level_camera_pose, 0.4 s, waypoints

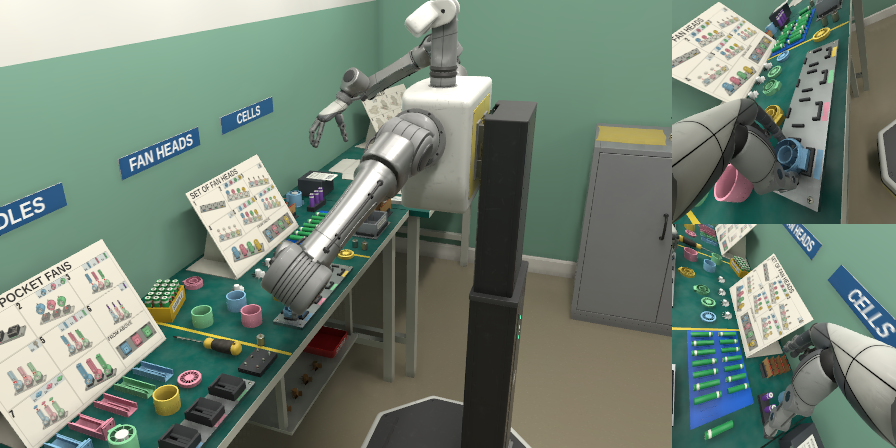R -39 575 2079, 0 100 0, -93 0 -38, 104, tips 9 -10 133, 25 112 135, 6 113 135, -11 113 131. L -146 836 1362, 0 100 0, 28 0 -96, 31, tips 13 -18 134, 16 -81 136, 7 -48 68, -11 -46 60. Base. Camera 863, -1 40 92, 100 4 0
R490644770500600500407500462104t500500500i500500500m500500500r500500500 L464709591500600500528500404031t500500500i500500500m500500500r500500500 B500500500

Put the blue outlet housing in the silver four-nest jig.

L463709590500600500528500404035t500504500i500497500r500501500
